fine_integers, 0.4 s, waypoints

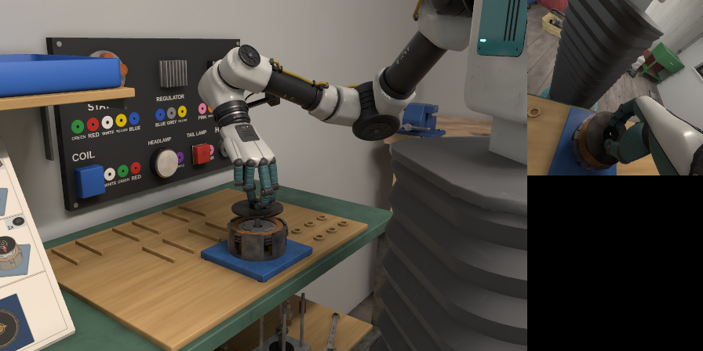R 309 -303 126, 0 -1 -100, -42 91 0, 22, tips 15 28 124, 24 65 125, 6 66 125, -9 40 59, -20 38 57. Base. Camera 397 515 405, -12 -95 -27, -99 12 1
30865,-30291,12626,6668,-30650,74,2173,1517,2849,12417,2362,6483,12503,645,6562,12514,-944,4018,5884,-2008,3770,5740,0,0,0

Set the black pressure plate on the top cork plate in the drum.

30894,-30437,11824,6700,-30803,186,651,1622,4188,12071,2268,5801,12389,624,5876,12276,-959,4029,5867,-1945,3771,5782,3,2,1
